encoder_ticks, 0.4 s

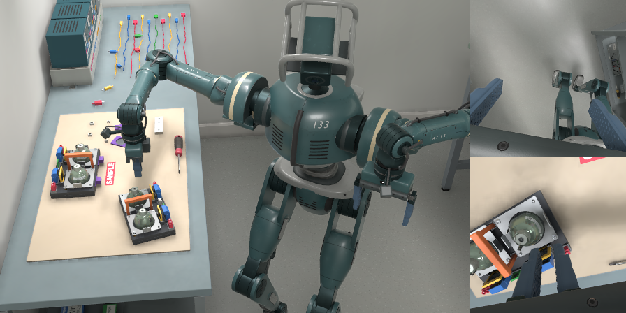R joints 44 99 -40 118 -82 91 80, 323 -441 126, 0 0 -100, -84 -54 0, 17. L joints -13 128 36 104 131 -97 33, 366 316 323, 0 0 -100, 0 -100 0, 110. Torso joints 366. Base. Camera 1485 543 1339, -69 -38 -61, -48 88 -1
2554,3170,1590,3391,1112,3082,2953,17,1905,3505,2456,3234,3538,947,2427,110,366,0,0,2048

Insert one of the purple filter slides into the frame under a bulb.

2554,3198,1576,3393,1124,3062,2934,17,1906,3504,2456,3236,3538,948,2428,110,366,0,0,2049
